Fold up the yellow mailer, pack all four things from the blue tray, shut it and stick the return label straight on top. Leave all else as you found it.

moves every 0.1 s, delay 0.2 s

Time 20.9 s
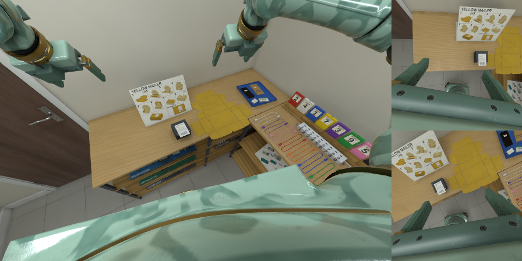C557 R530563370490589544597500523110e602523316 L411563342490589544597500523110e372523263 E486557

B507465497
B509459497
B509454497
B510449496
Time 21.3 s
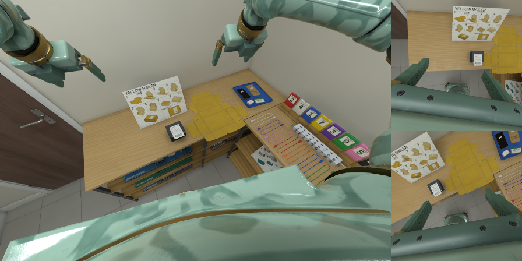C557 R530563370490589544597500523110e602523316 L411563342490589544597500523110e372523263 E486557

B511446496
B511442495
B511440495
B512439495
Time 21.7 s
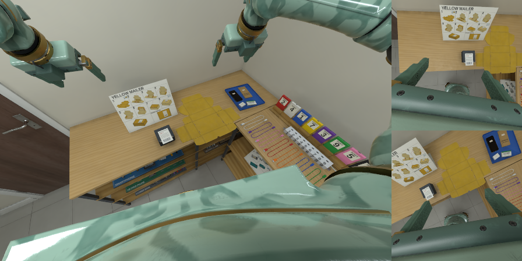C557 R530563370490589544597500523110e602523316 L411563342490589544597500523110e372523263 E486557

B512439496
B512440496
B511442495
B511444495
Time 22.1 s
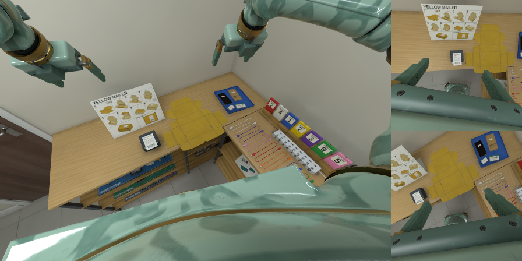C557 R530563370489589544597500523110e601523315 L411563342489589544597500523110e371523262 E486557

B510448496
B510452497
B508458497
B507464497
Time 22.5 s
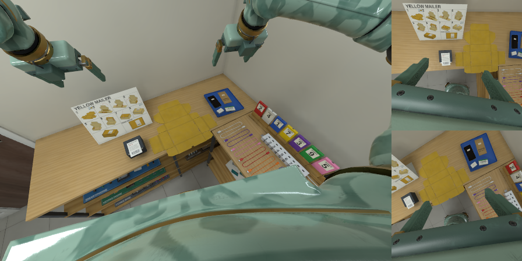C557 R530563370489589544597500523110e603523316 L411563342489589544597500523110e373523263 E486557

B506470497
B505477498
B503484499
B501492499
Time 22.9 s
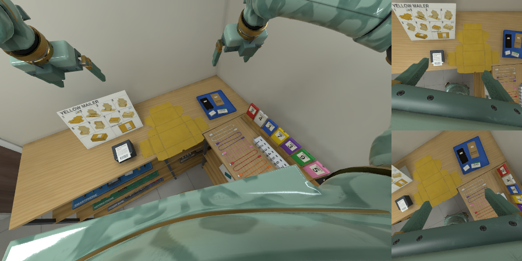C557 R530563370489589544597500523110e601523315 L411563342489589544597500523110e371523262 E486557

hold
hold
hold
hold
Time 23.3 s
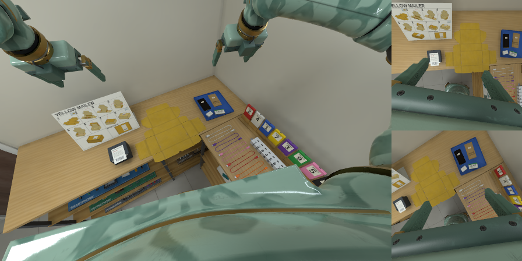C557 R530563370489589544597500523110e600523315 L411563342489589544597500523110e371523262 E486557

hold
hold
hold
hold
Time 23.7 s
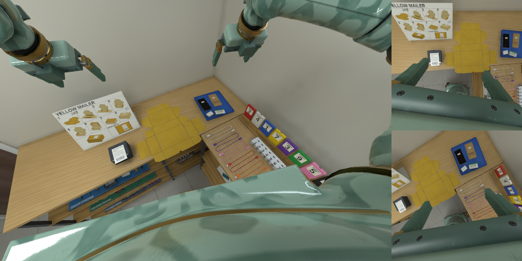C557 R530563370490589544597500523110e601523315 L411563342489589544597500523110e372523262 E486557

hold
hold
hold
R501502500 L501501500
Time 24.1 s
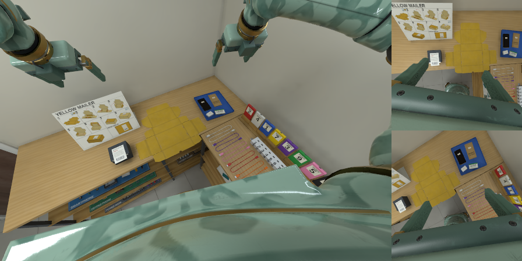C557 R530563370490589544597500523110e601523316 L411563342489589544597500523110e372523263 E486557

R500505499e500506500 L500505499e500506500
R500508499e500511500 L500509499e500511500
R500511499e500514500 L500512499e500514500
R500513500e500516501 L500513500e500516501
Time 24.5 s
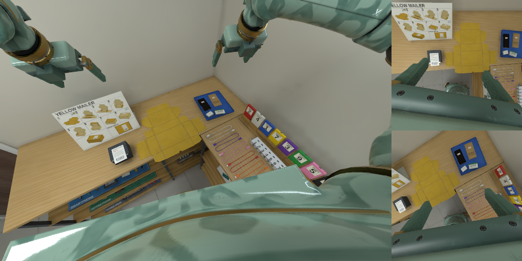C557 R530564370489589544597500523110e601523315 L411563342489589544597500523110e371523262 E486557

R500518500e500518501 L500517500e500518500
R500521500e500521500 L500521500e500521500
R500524499e500525500 L500524499e500525500
R500526499e500526501 L500526499e500526500
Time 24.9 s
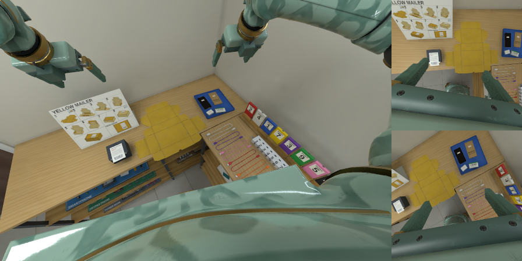C557 R530564370489589544597500523110e601524316 L411564342489589544597500523110e371524262 E486557

R500528500e500527501 L500528499e499527500
R500524500e500524501 L500524500e500524501
R500521499e500522500 L501520500e500522501
R500520499e500522500 L501520500e500521501
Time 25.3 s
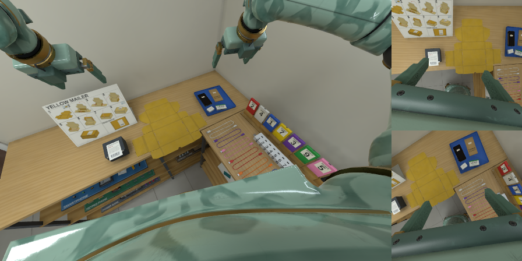C557 R530565370490589544597500523110e601525316 L411565342489589544597500523110e371525262 E486557

R500522499e500524501 L500523499e500524501
R500521500e500522501 L500521499e499523500
R500520500e500520501 L500519500e500520501
R500519500e500520501 L500518500e500519501
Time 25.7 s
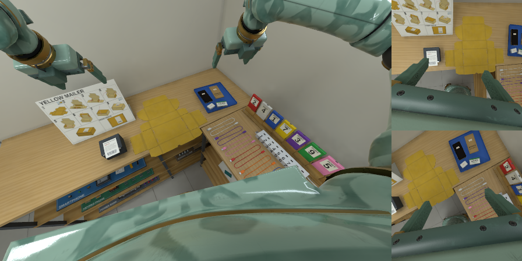C557 R530565370490589544597500523110e601525315 L411565342489589544597500523110e371525262 E486557

R501519499e500520501 L500519499e500520501
R501519499e500520501 L500519499e500520501
R500519499e500521501 L500520500e499521501
R500518500e500519501 L500518500e499518500
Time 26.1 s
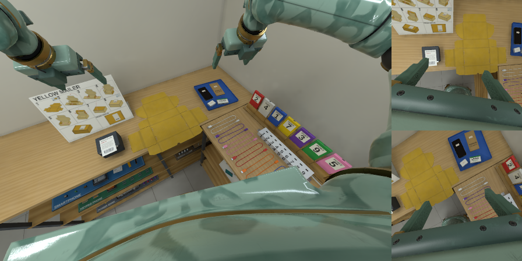C557 R530565369490589544597500523110e602526315 L411565341489589544597500523110e371526262 E486557

R500520500e500520501 L500520500e499520501
R500519500e500520501 L500519499e499521501
R500521499e500522502 L500521499e500523502
R500521499e500522502 L500521499e499522501
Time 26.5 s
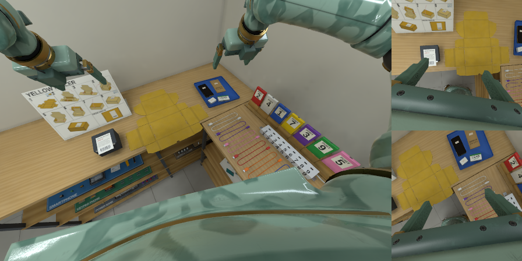C557 R530565368490589544597500523110e602527315 L411565340489589544597500523110e371527261 E486557

R500519500e500520502 L500520500e500520502
R500518500e500519502 L500518500e499519501
R500518499e500519502 L500518500e499518501
R500517500e500517502 L500517499e499517501
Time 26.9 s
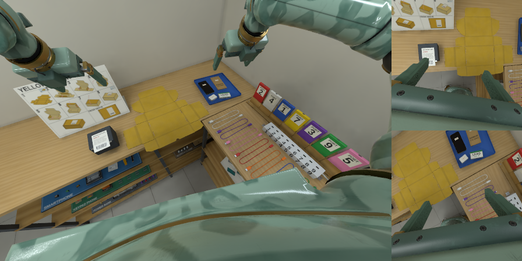C557 R531565367490589544597500523110e603528314 L411565339489589544597500523110e371527261 E486557

R500516500e500516501 L500516499e499516502
R500514500e500515501 L500514500e499516502
R500514499e501515501 L500514500e499515502
R500517499e501517502 L500516500e499517502
